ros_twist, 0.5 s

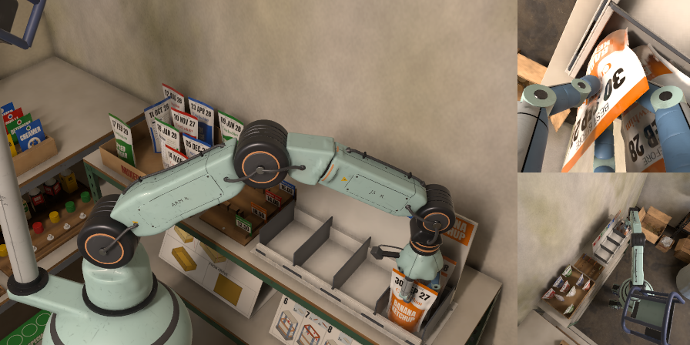R 141 -620 129, -3 1 -100, 95 -32 -3, 10, tips 0 -12 147, 10 8 146, -12 8 146. Base. Camera -719 -572 1146, 72 26 -64, 33 -94 -1

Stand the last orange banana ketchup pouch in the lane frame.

twist: {linear: {x: -0.002, y: -0.001, z: -0.001}, angular: {x: 0.02, y: 0.04, z: -0.02}}
gripper: {position: 0.000}
thumb: {thumb_x: 0.000, thumb_y: 0.000, thumb_z: 0.000}
index: {index_x: 0.000, index_y: 0.000, index_z: 0.000}
middle: {middle_x: 0.000, middle_y: 0.000, middle_z: 0.000}
cmd_vel: {linear: {x: 0.000, y: 0.000}, angular: {z: 0.000}}
